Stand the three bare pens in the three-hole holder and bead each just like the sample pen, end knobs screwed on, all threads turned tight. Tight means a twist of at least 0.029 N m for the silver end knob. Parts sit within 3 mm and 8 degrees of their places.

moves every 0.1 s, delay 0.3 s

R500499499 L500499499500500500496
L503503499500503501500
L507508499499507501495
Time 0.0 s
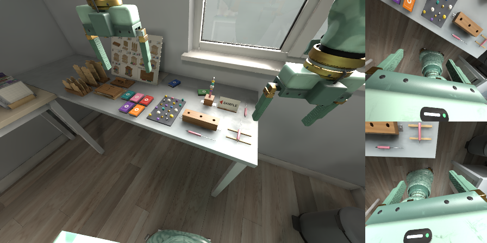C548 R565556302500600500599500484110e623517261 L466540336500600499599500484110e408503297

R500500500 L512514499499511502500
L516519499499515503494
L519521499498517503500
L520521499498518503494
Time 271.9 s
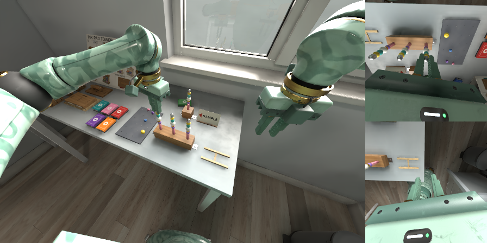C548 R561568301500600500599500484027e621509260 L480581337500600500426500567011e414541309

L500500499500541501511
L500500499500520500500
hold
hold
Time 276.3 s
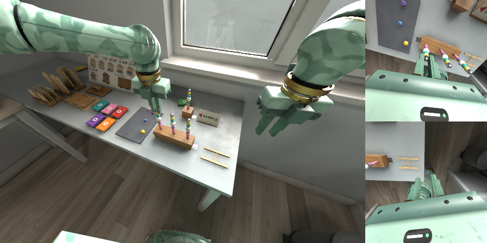C548 R561568301500600500599500484027e621509260 L479581337500600500587500450011e416511305

L500500500500553501500
L499500500501553500500
L499500499501554500500e497513502
L500500499501554501500
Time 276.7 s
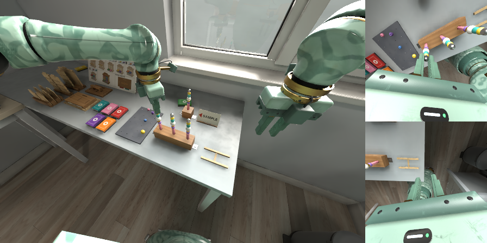C548 R561568301500600500599500484027e621509260 L479580337500600499523500403011e414519307

L501500500501554501500
L500499500500554501500
L500499500500554500500
L500500499500554500500
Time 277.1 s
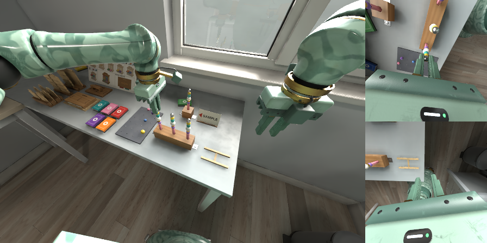C548 R561568301500600500599500484027e621509260 L479580336500600500446500416011e413525308

L500500499501554500500
L500500499501553500500
L500500499500554501500
L500499500500554501500
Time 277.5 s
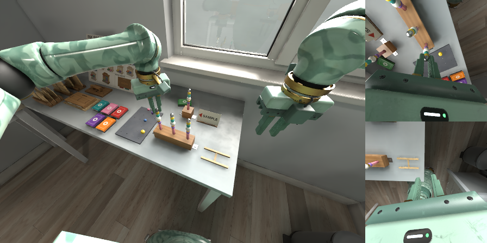C548 R561568301500600500599500484027e621509260 L479580336500600500402500482011e413533309

L500499500500554501500
L500500499501546500500
L500500499501531500500
L499500500500521500500
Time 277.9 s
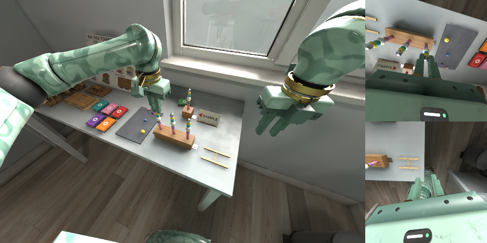C548 R561568301500600500599500484027e621509260 L479580336500600500414500550011e414538309

L500499500500518501500
L500499499500518501500
L500500499500517500500
L500500500500525500500
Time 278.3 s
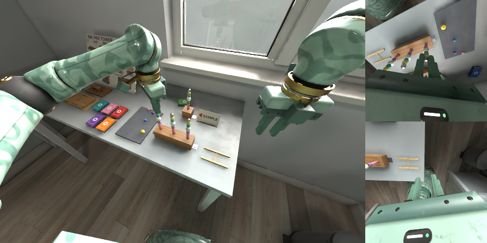C548 R561568301500600500599500484027e621509260 L479581336500600500451500587011e414543309

L500500500501540501500
L500499499501538500511
L500499499500520500500
hold
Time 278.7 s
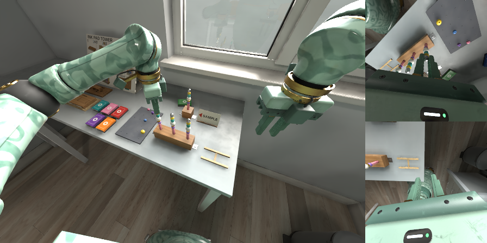C548 R561568301500600500599500484027e621509260 L479581336500600500480500598011e415545309

hold
L500500500500487500500
L500500500500466500500
L499499499500451500500e495487500
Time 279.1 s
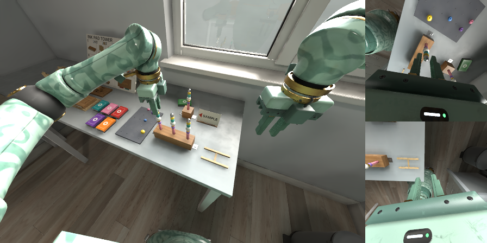C548 R561568301500600500599500484027e621509260 L480580336500600500516500599022e416548309

L499499499500446499500
L500499499500446499500
L500499500500447500500
L500499499500446500500
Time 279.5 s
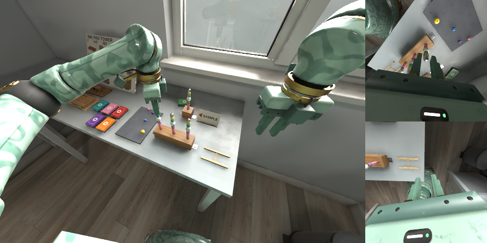C548 R561568301500600500599500484027e621509260 L479580336500600500473500596022e415544309

L500499500500446499500
L500499500500447499500
L500499499500447499500
L500499499500446500500
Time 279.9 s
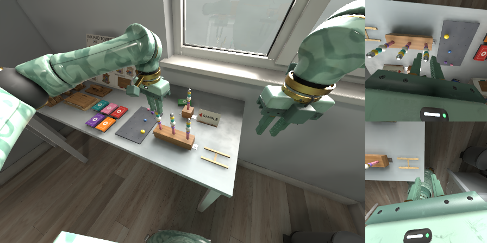C548 R561568301500600500599500484027e621509260 L479580336499600500411499546022e414537309

L500499499500446500500
L500499500500446499500
L500499500500446499500
L500499499500447499500
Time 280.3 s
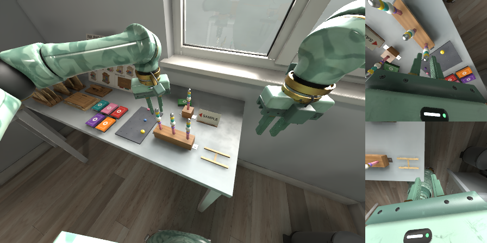C548 R561568301500600500599500484027e621509260 L479580336500600500405500467022e413529308

L500499499499447500500
L500499499499446500500
L500499500500446499500
L499499500500447499500
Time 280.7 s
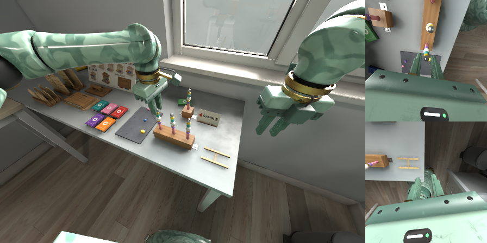C548 R561568301500600500599500484027e621509260 L479580336500600501459501409022e413522307

L499499499500446500500
L500499499500446500500
L500500499500446499500
L500500500500446499500
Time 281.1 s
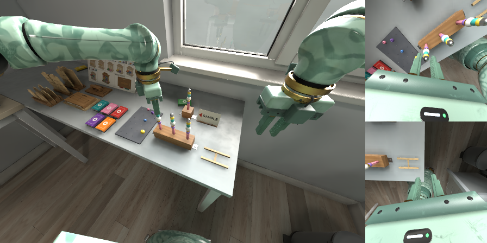C548 R561568301500600500599500484027e621509260 L479580336500600500547500412022e415514305

L500499499500446499500
L500499499500459500500
L500499499500480500500
hold
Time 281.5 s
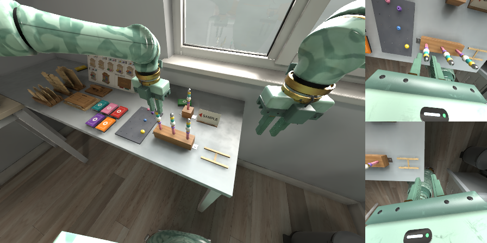C548 R561568301500600500599500484027e621509260 L479580336500600500593500464022e417508304

hold
L500500500500500500485
hold
hold
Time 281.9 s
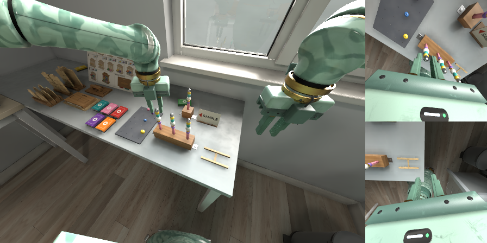C548 R561568301500600500599500484027e621509260 L479580336500600500600500501022e418505303

hold
L499499499500504500500
L500499499500523500496e496505501
L500499500500542500500
